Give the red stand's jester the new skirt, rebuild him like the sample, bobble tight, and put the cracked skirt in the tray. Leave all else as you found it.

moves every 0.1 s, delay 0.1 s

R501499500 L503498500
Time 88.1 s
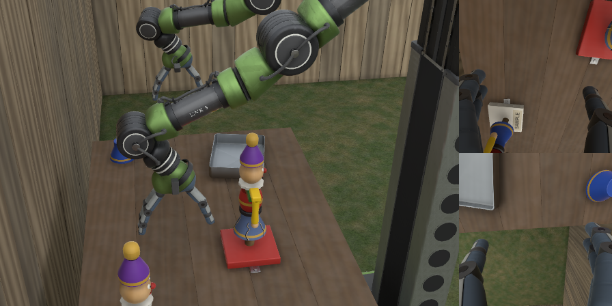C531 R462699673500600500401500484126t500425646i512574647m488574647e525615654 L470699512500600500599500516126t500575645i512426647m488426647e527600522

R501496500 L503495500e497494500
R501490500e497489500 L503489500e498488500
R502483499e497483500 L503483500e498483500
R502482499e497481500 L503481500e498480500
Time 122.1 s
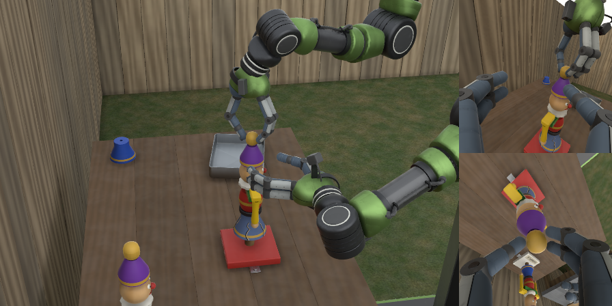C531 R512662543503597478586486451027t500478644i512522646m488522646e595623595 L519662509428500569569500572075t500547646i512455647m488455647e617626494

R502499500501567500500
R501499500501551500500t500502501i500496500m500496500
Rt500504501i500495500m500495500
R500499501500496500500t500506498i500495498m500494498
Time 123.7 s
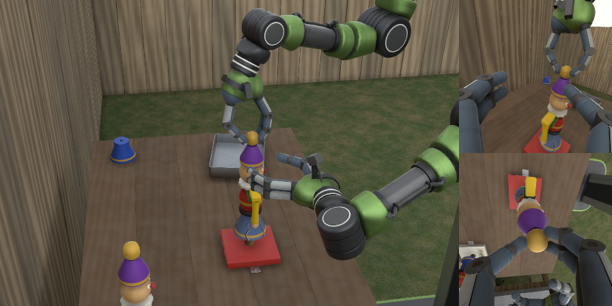C531 R511662542518598488595486528022t500481645i512520647m488520647e592622596 L519662509428500569569500572075t500547646i512455647m488455647e617626494

R503499503500571500500t500494500i500505500m500505499
R503499502500574501500t500493500i500505500m500506499
R503499501500574501500t500496501m500504500
R503499500500571501500t500503501i500495500m500496500
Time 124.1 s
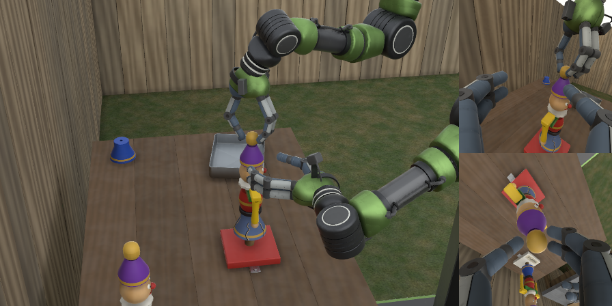C531 R512662543503597478586486451033t500474645i512524647m488524646e595623595 L519662509428500569569500572075t500547646i512455647m488455647e617626494

R502499500501567500500t500510501i500495500m500491500
R501499501501551500500t500507500i500495500m500495500
R501499501t500505500i500495500m500495500
R501499501500496500500t500505498i500496499m500497499
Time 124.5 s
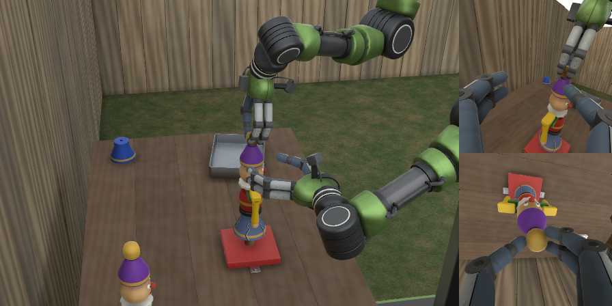C531 R512662543487598482531487406023t500480646i512520647m488520647e592621590 L519662509428500569569500572075t500547646i512455647m488455647e617626494

R500499501500464500500t500515494i500488496m500488496
R499499502500441500500t500524488i500482492m500481492
R498499501500430500500
R498498501499426500500t500523489i500482493
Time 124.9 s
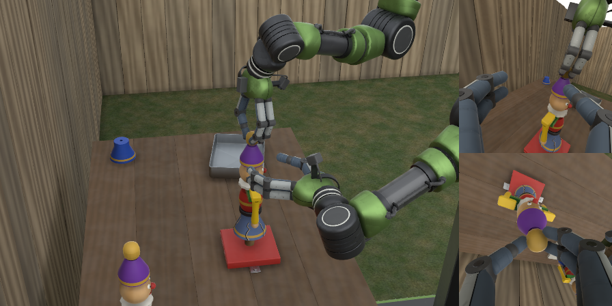C531 R512663543496598479566486426018t500483644i512518646m488518646e593622592 L519662509428500569569500572075t500547646i512455647m488455647e617626494

R499498500499425501500m500481493
R499498500499428501500t500524489i500481492m500481492
R500498500499433501500
R500498500499449501500t500512496i500490497m500490497
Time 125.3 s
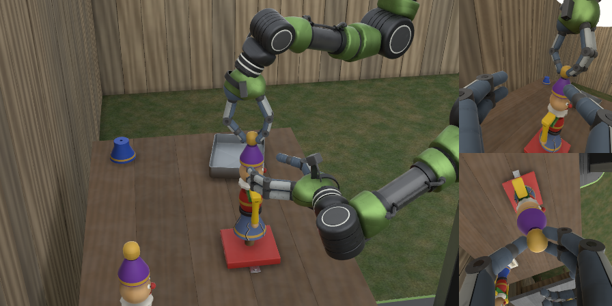C531 R511663542515598483599485502018t500483644i512518646m488517646e594623596 L519662509428500569569500572075t500547646i512455647m488455647e617626494

R500498501t500500499i500500501m500500501
R501498503499503501500t500498500i500501500m500502500
R502499504499535500500t500497500i500502500m500503500
R503499504499558500500t500497500i500504499m500503499
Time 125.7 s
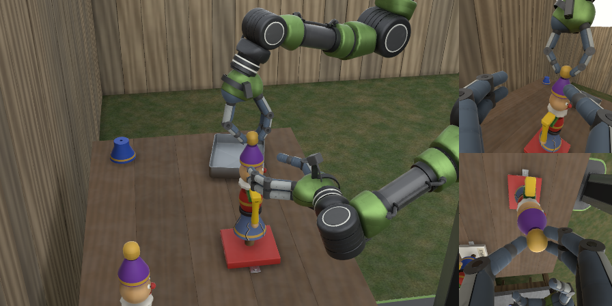C531 R511662542518598487595486528022t500480644i512519647m488520647e592622596 L519662509428500569569500572075t500547646i512455647m488455647e617626494

R503499503500570500500t500495500i500506500m500505499
R502499502500573501500t500495500m500504500
R502499501501574501500
R502499500501572501500t500503501i500496500m500496500
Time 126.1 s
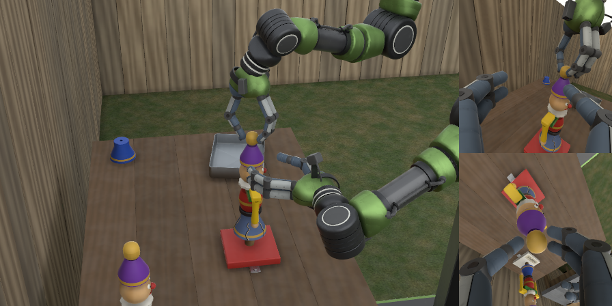C531 R512662543503597478586486451032t500475645i512524646m488524646e595623595 L519662509428500569569500572075t500547646i512455647m488455647e617626494

R502499500501567500500t500509501m500496500
R502499500500551501500m500495500
Rt500505500i500495500m500496500
R501499501500497500500t500500499i500496500m500496500
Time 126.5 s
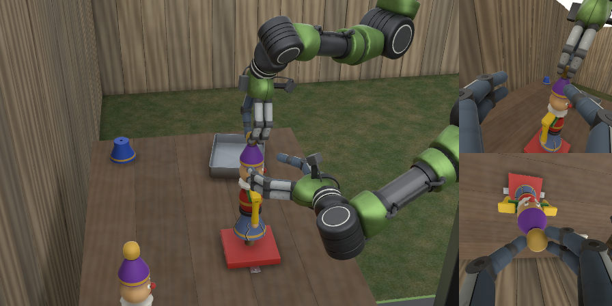C531 R512662543487598482531487406023t500481646i512520646m488520646e592621590 L519662509428500569569500572075t500547646i512455647m488455647e617626494

R500499501500464499500t500507498i500496499m500496499
R499499501500441499500t500519492i500489496m500489496
R498499502500429500500t500528486i500482492m500482492
R498499501499426501500
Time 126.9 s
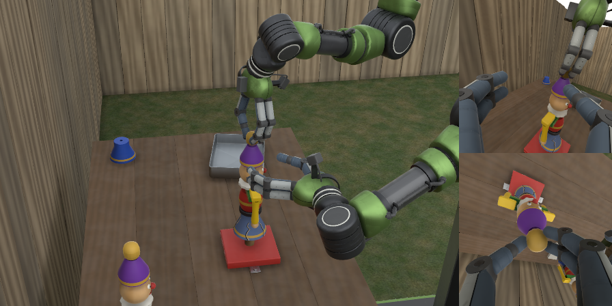C531 R512662543497598479566486426019t500482645i512518646m488518646e593622592 L519662509428500569569500572075t500547646i512455647m488455647e617626494

R499498500499425501500t500524488m500483493
R499498499499428501500t500523489i500483493
R500498499499433501500i500482493m500482493
R500498500499449501500t500512495i500491497m500491497
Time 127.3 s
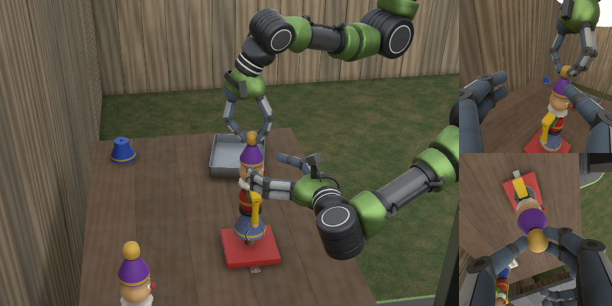C531 R511662542515598484599485502018t500484644i512518646m488518646e594623596 L519662509428500569569500572075t500547646i512455647m488455647e617626494

Rt500501500i500499500m500500501
R501498502499490501500t500499500i500501500m500501500
Rt500498500i500503500m500503500
Rt500497499i500504499m500504499
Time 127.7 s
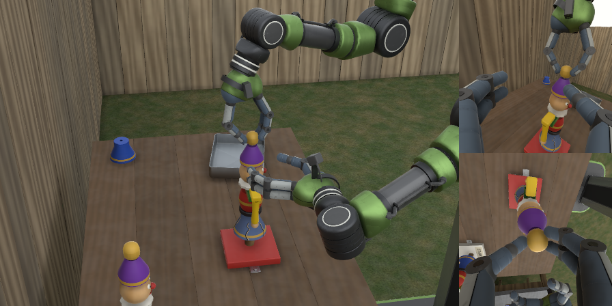C531 R511662542519598489593486535022t500481645i512520646m488520647e591622596 L519662509428500569569500572075t500547646i512455647m488455647e617626494

Rt500494500i500505500m500505500
Rt500493500m500505500
Rt500495501m500503501
R502499501500513500500m500501500
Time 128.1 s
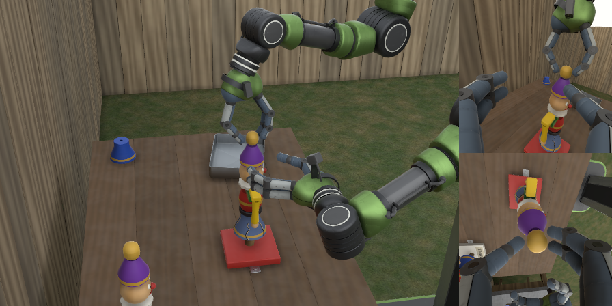C531 R511662542518598488593487535033t500475645i512524646m488525646e591622597 L519662509428500569569500572075t500547646i512455647m488455647e617626494

R502499502500537499500
R503500502500558499500
R503499502500570500500i500501500
R503499501500573501500
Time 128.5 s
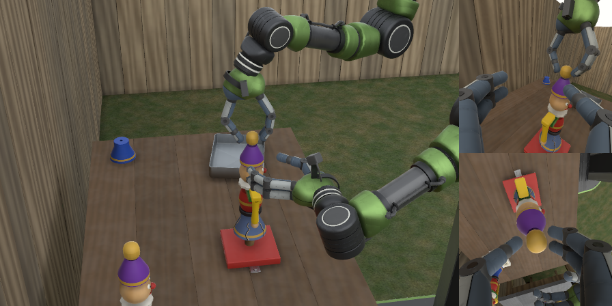C531 R512662543513597481599485492035t500474645i512525646m488525646e593623596 L519662509428500569569500572075t500547646i512455647m488455647e617626494

R503499501500574501500
R502499500500574501500t500505500i500492500m500495500
R502499500501573501500i500490500
R501499500501558500500t500505500i500496500
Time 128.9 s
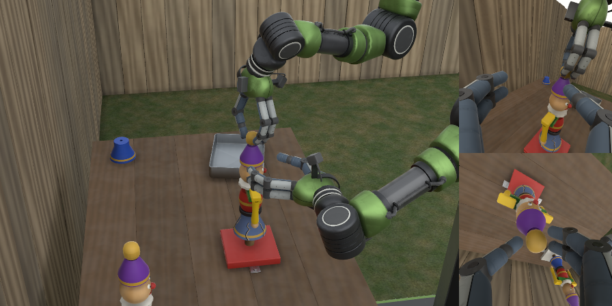C531 R512662543494597478557485419031t500476645i512523646m488523646e594622593 L519662509428500569569500572075t500547646i512455647m488455647e617626494

R501499501501534500500t500505500i500495500m500495500
R500499502500499500500t500505500i500501500m500495500
R500499502500465500500m500495500
R499499502500441500500t500510496i500492497m500494498
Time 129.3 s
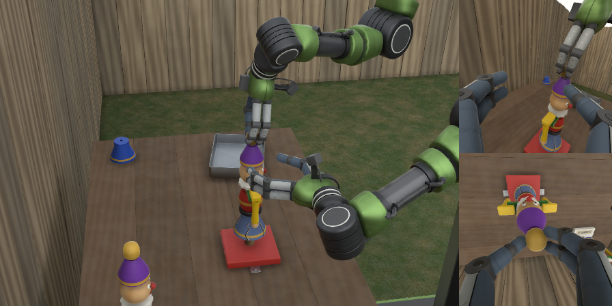C531 R512662543487597482528486405022t500480646i512519647m488518647e591620589 L519662509428500569569500572075t500547646i512455647m488455647e617626494

R499499501500429500500t500519492i500483494m500488495
R498499501500426500500t500519491i500483494m500487494
R499499500499426501500t500520491i500482494m500484494
R499498500499426501500t500521490i500482493m500484493
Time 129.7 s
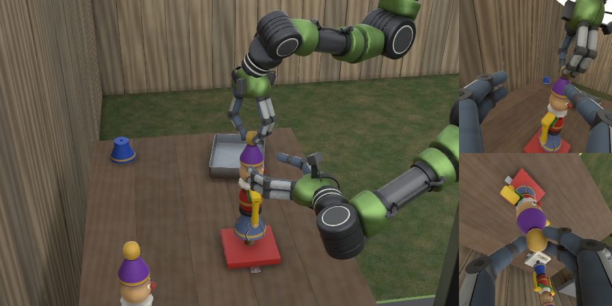C531 R511662542505598479588485455018t500482645i512518646m488517646e594623594 L519662509428500569569500572075t500547646i512455647m488455647e617626494

R499498500499427501500t500522490i500481493m500483493
R499498500499442501500t500511496i500490497m500491497
Rt500501500i500501500m500500501
Rt500498500i500502500m500502500
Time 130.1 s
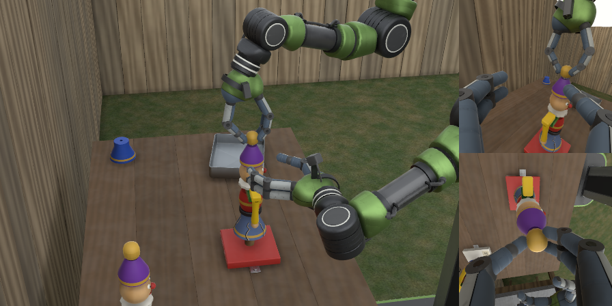C531 R511662542519598488594485530019t500482645i512518647m488517646e592622596 L519662509428500569569500572075t500547646i512455647m488455647e617626494

Rt500497500i500502500m500503500
Rt500496499i500503499m500503499
Rt500494500i500505500m500505500
Rm500506500
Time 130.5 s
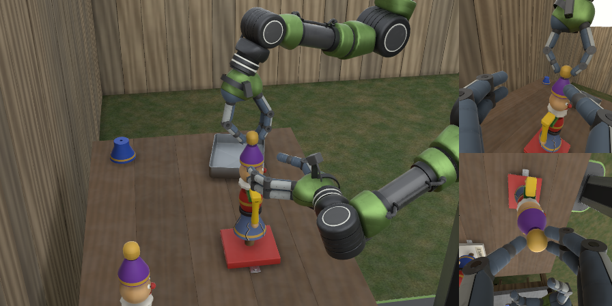C531 R511662542519598488593486535026t500478645i512521646m488521647e591622596 L519662509428500569569500572075t500547646i512455647m488455647e617626494

Rm500504500
R502500501500513500500i500502500
R503500502500536500500
R503500503500558500500
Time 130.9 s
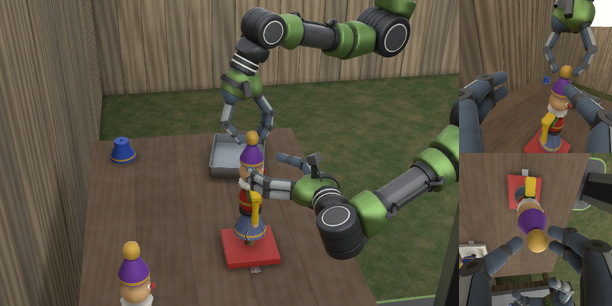C531 R511662542518597487595486527034t500474645i512525647m488526647e591622596 L519662509428500569569500572075t500547646i512455647m488455647e617626494

R503499502500570501500
R502499502500574501500
R503499501500574501500
R502499501500574501500t500507500i500492500m500492500
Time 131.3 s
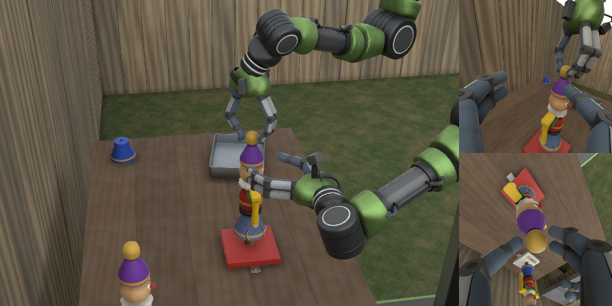C531 R512662543504597478586486451035t500474645i512525646m488526647e595623595 L519662509428500569569500572075t500547646i512455647m488455647e617626494

R502499500501573500500t500501500i500499500m500499500
R502499500501558500500t500506499i500495499m500495499
Rt500504500i500495500m500495500
R501499501500499500500t500504500i500495500m500495500
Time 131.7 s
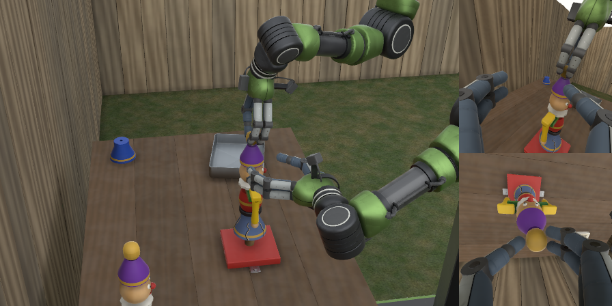C531 R512662543486597482526486404027t500478645i512521646m488522646e591621589 L519662509428500569569500572075t500547646i512455647m488455647e617626494

R499499501500465500500t500503501
R499499502500441500500t500501500i500499500m500499500
R498499502500430500500t500507497i500495498m500496498
R498499502500427501500t500513495i500491497m500492497
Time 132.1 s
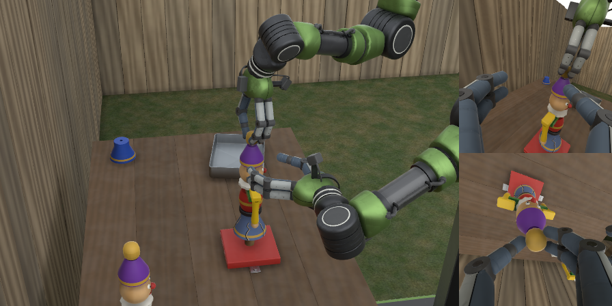C531 R512662543495598479561486422022t500479646i512519647m488518647e593621591 L519662509428500569569500572075t500547646i512455647m488455647e617626494

R498498500499426501500t500514494i500489496m500490496
R498497500499426501500t500514495i500489496m500489496
R499496499499427501500t500513495
R499495500499441501500
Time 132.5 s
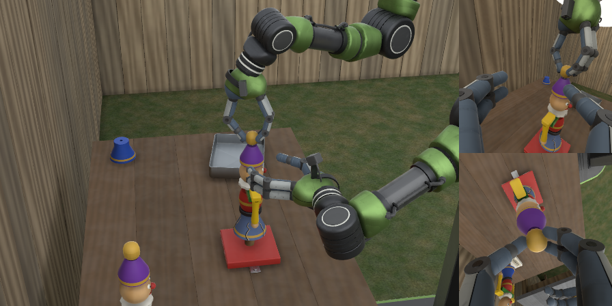C531 R511662542514597483599485496019t500482644i512517646m488518646e594623596 L519662509428500569569500572075t500547646i512455647m488455647e617626494

R499495500499464501500
hold
hold
hold
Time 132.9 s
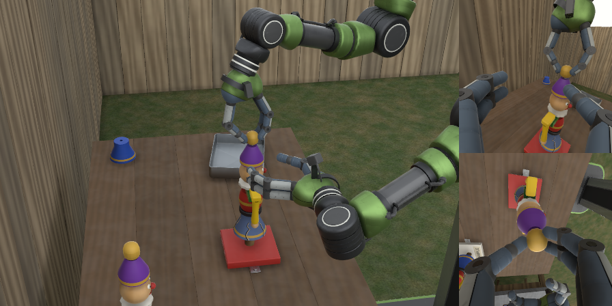C531 R511662542519598489592486537019t500482644i512518646m488518646e591622596 L519662509428500569569500572075t500547646i512455647m488455647e617626494

R500496502499500500500
hold
hold
hold
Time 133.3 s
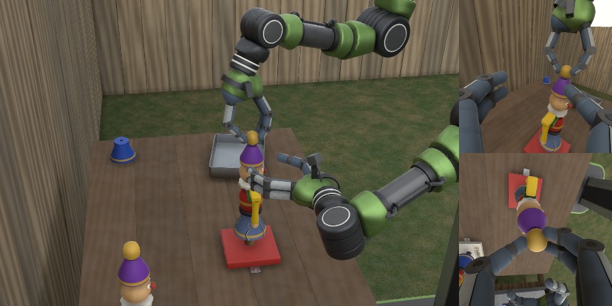C531 R511662542519598489592486538019t500482644i512517646m488518646e591622596 L519662509428500569569500572075t500547646i512455647m488455647e617626494

R500498502t500506498i500495498m500495498
R500499502500504500500t500501500i500499500m500499500
R501500503500525500500t500498500i500501500m500501500
R502500503500549500500t500497500i500502500m500502500
R503500503500567500500t500496500i500504500m500503500
R503499502500573500500t500495500i500506500m500505500
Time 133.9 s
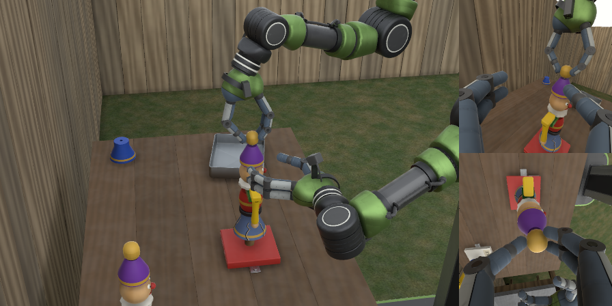C531 R511662543516598485598486515023t500480645i512519646m488520647e593623597 L519662509428500569569500572075t500547646i512455647m488455647e617626494

R503499502500574500500t500495501
R503499501500574500500t500503501i500495500m500495500
R502499500501575501500t500503501i500495500m500495500
R502499500501571501500t500504500
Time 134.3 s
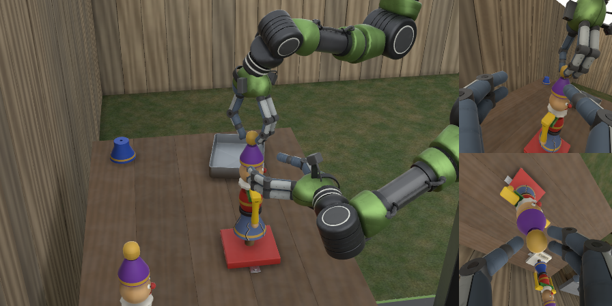C531 R512662543499597477575485435031t500475645i512523646m488524647e594623594 L519662509428500569569500572075t500547646i512455647m488455647e617626494

R502499501501549501500t500505500i500495500m500495500
R501499501501519500500t500504499i500497499m500497499
R500499501500481499500t500509497i500493498m500493498
R498499501500452499500t500513494i500489496m500489496
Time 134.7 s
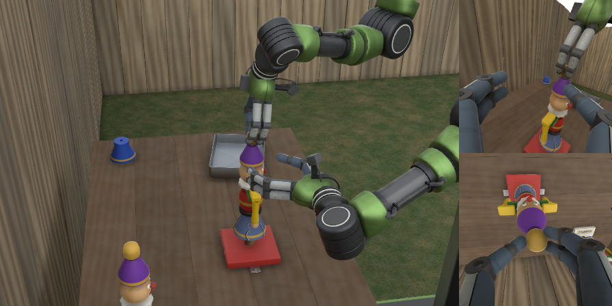C531 R512662543485597483522487403022t500480646i512519647m488519647e591620589 L519662509428500569569500572075t500547646i512455647m488455647e617626494

R498499502499434500500t500514494
R498498502499427501500t500510497i500492498m500493498
R498498501499426501500i500491497m500492497
R498498500500426501500t500511497i500489497m500490497
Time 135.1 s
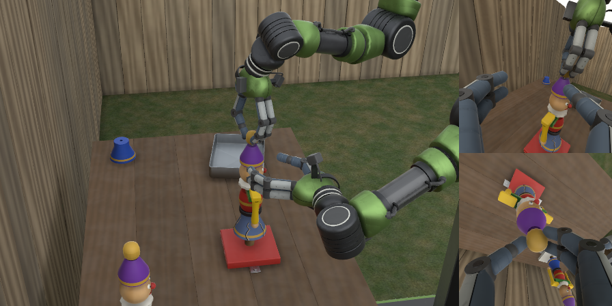C531 R512662543500597478576485437019t500482644i512518646m488517646e594622593 L519662509428500569569500572075t500547646i512455647m488455647e617626494

R498497499500427501500t500513495i500488496m500489496
R499496499499432501500t500514495
R499496500499452501500
hold
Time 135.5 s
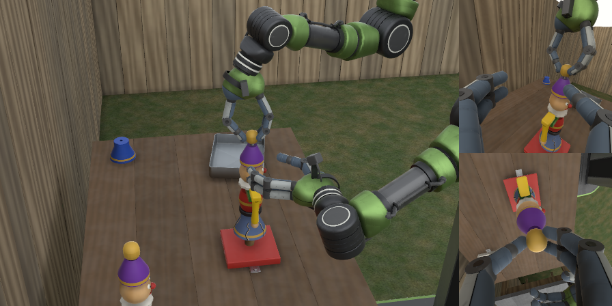C531 R511661542517597485598485517019t500482645i512517646m488517646e592622596 L519662509428500569569500572075t500547646i512455647m488455647e617626494

hold
hold
Rt500511496i500490496m500491497
Rt500509497i500491497m500493498
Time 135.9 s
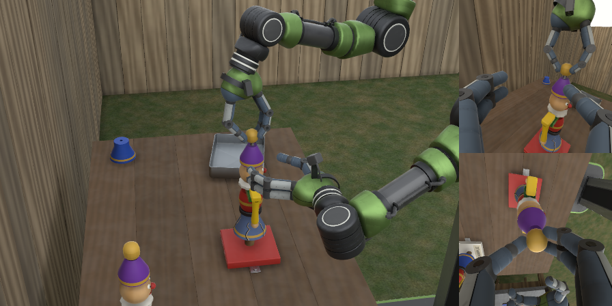C531 R511661542519597489592486537019t500482645i512518646m488517646e591622596 L519662509428500569569500572075t500547646i512455647m488455647e617626494

R501494503
R501489507
R503488520500503500500
R505493534500506500500
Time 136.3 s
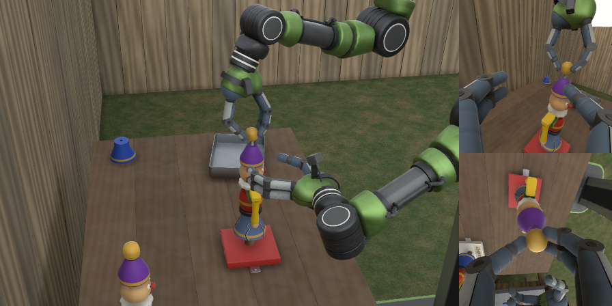C531 R511660543519597489592486537019t500482645i512518646m488517646e591622596 L519662509428500569569500572075t500547646i512455647m488455647e617626494

R506503548500510500500
R506513556500513500500
R507525557500516500500
R507534553500518500500
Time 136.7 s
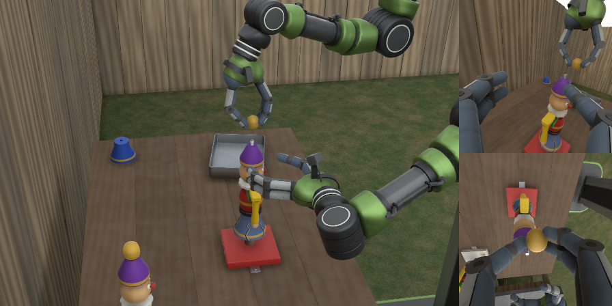C531 R513660556518597487595486528019t500482645i512518646m488517646e596625602 L519662509428500569569500572075t500547646i512455647m488455647e617626494

R506543546500518500500
R505548540500518500500
R504552532501516500500
R504552525501514500500
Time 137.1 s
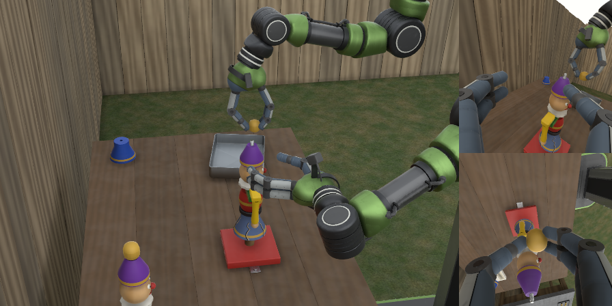C531 R514673573515597483599486507019t500482645i512518646m488517646e606627609 L519662509428500569569500572075t500547646i512455647m488455647e617626494

R503543516501510501500t500512496i500489496m500491497
R502531508500506501500t500513495i500488496m500490497
R501516503m500489496
Rt500509497i500491497m500493498
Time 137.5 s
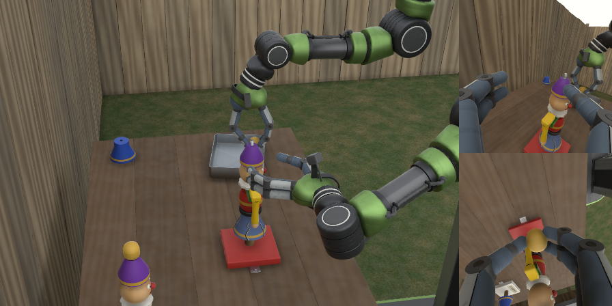C531 R515689580513597481599486494019t500482645i512518646m488517646e609628610 L519662509428500569569500572075t500547646i512455647m488455647e617626494

hold
hold
hold
hold
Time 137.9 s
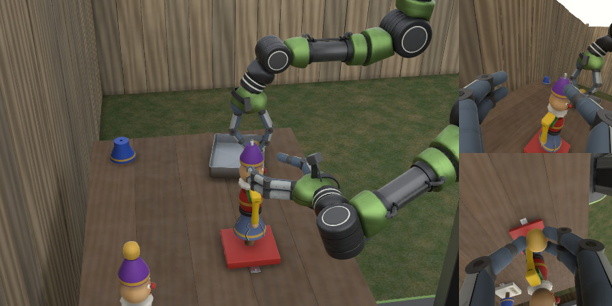C531 R515690580512597481599486493019t500482645i512518646m488517646e610628610 L519662509428500569569500572075t500547646i512455647m488455647e617626494

hold
hold
R501499500
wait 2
R501501500 L501501501
R501505500e499505500 L501505501e499505499
R501512500e499512500 L501511500e499512499
R501519500e499520500 L501519500e499520500
R501525501e499524500 L501525500e498524499
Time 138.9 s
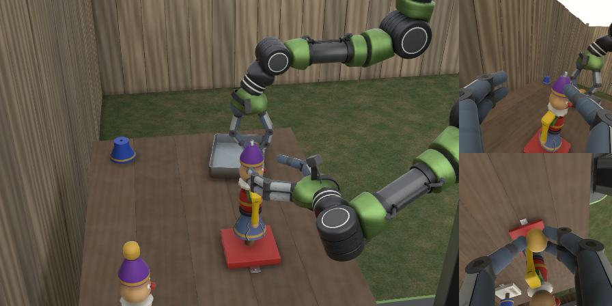C531 R515692580512597481599486493019t500482645i512518646m488517646e610630610 L519664509428500569569500572075t500547646i512455647m488455647e617627494

R501531501e498526500 L501531501e496525498
R501530501e498526500 L501530501e497525498
R501528500e499526500 L501527501e498525499
R501525500e499526500 L501525500e499525499
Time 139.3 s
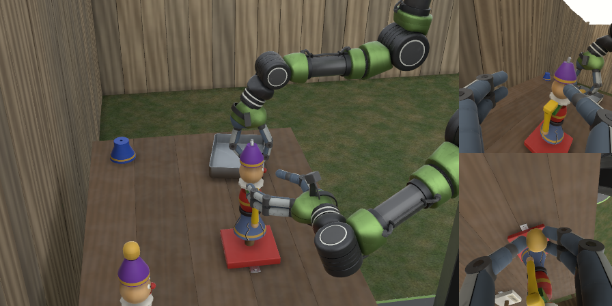C531 R515702580512597481599486493019t500482645i512518646m488517646e609638610 L519674509428500569569500572075t500547646i512455647m488455647e616636493

R501525500e499526500 L501525500e499526499
R501526501e499526500 L501526500e499526499
R501526501e499526500 L501526500e499526499
R500524501e499526500 L501524501e500526500
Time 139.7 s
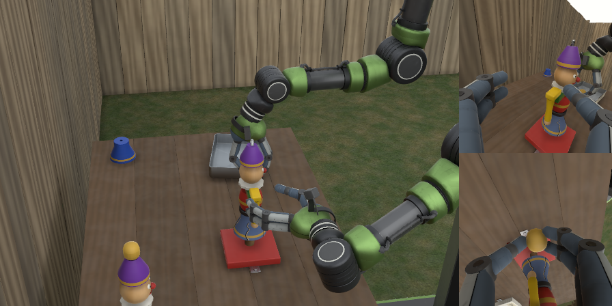C531 R515711580512597481599486493019t500482645i512518646m488517646e610647610 L519683509428500569569500572075t500547646i512455647m488455647e616645493

R501525500e499526500 L501525501e499526500
R501525500e499526500 L501524501e499526500
R501525500e499526500 L501525500e499526499
R501525500e499526500 L501525500e499526499
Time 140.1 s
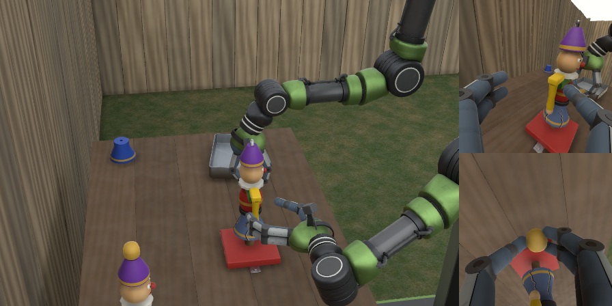C531 R515720580512597481599486493019t500482645i512518646m488517646e609656610 L519692509428500569569500572075t500547646i512455647m488455647e616654493

R501524500e499526500 L501525500e499526500
R501524500e499526500 L501524501e500526500
R501521501e499526500 L501520501e501526501
R501515501e499522500 L501515501e502522501
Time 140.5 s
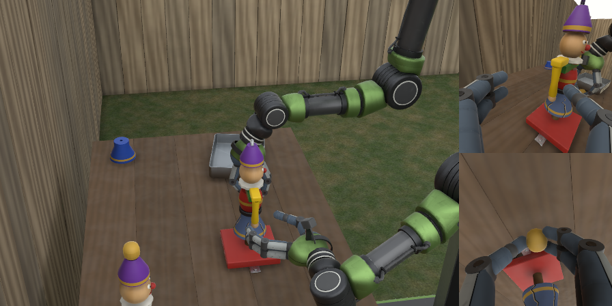C531 R515729580512597481599486493019t500482645i512518646m488517646e610665610 L519701509428500569569500572075t500547646i512455647m488455647e616663493

hold
hold
hold
L501500500
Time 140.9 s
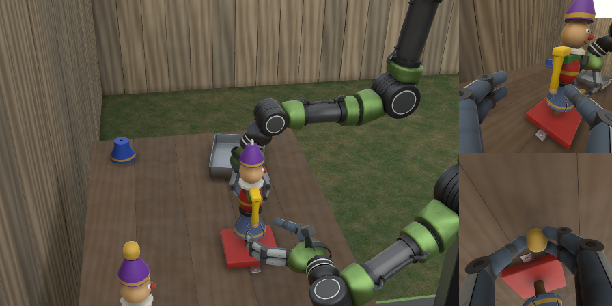C531 R515733580512597481599486493019t500482645i512518646m488517646e610671610 L519705509428500569569500572075t500547646i512455647m488455647e617669494

R500501500
hold
L500500501
R501504500 L499500506500502500500
R501509500 L498500513500506500500
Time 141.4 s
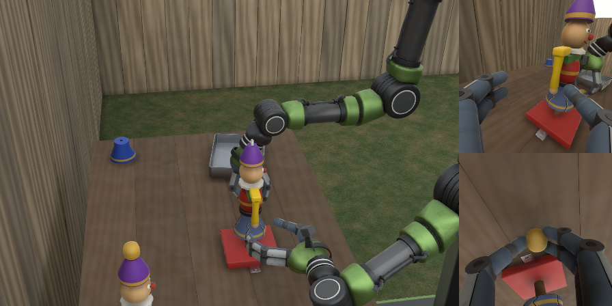C531 R515733580512597481599486493019t500482645i512518646m488517646e609670610 L519705509428500569569500572075t500547646i512455647m488455647e617668494

R502513500500500501500 L494500525500512500500
R501514500 L491500536500516500500
R501512501 L490500544499517500500
R500509501t500507498i500493498m500495499 L493500546499515500500
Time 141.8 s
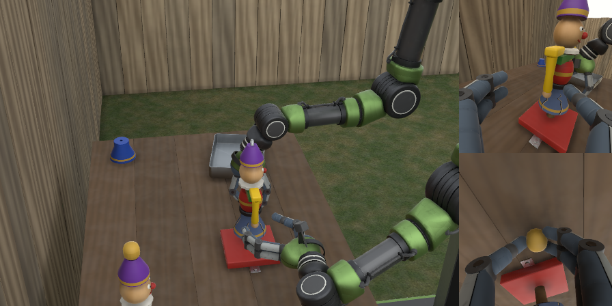C531 R515737579512598481599487493019t500482645i512518646m488517646e610670610 L517705516436499576577500564075t500547646i512455647m488455647e611667493

R501505501t500502499i500498499m500498499 L496500545500511500500
Rt500499500i500501500m500501500 L498499541500508500500
Rt500498500i500502500m500502500 L498500534
R501499500t500497500i500503500m500503500 L496499527t500496500i500504500m500504500
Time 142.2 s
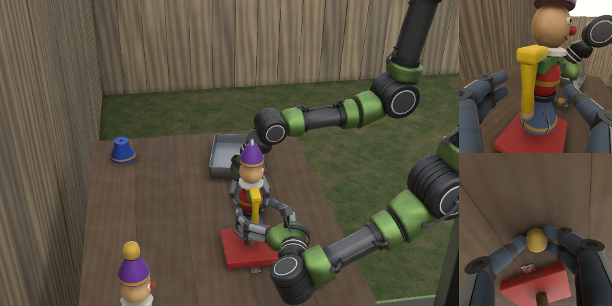C531 R515739580511598481599487493021t500480645i512518647m488518647e609670610 L515705532448500585585500552075t500547646i512455647m488455647e603664495

R501492500t500496500i500504500m500504500 L494499520500501500500t500488500i500511500m500511500
R500481499499500501500t500496500i500504500m500504500 L494499515i500511500m500511500
R500463497495501502500t500488500i500511500m500512500 L496499509t500488500i500512500m500512500
R500449493491501504500t500482500i500518500m500518500 L499500505t500496499i500504499m500504499
